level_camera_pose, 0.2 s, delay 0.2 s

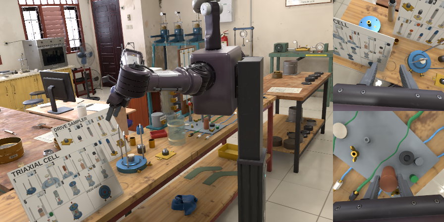R 222 684 2017, -1 100 7, 99 0 13, 37. L -271 384 1283, -46 87 19, 38 0 92, 50. Base. Camera 759, -2 28 96, 100 8 0
R556671754499600507599500513037 L432596571454587519538500592050 B500500500

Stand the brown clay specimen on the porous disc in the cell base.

R555667754499600507599500513034
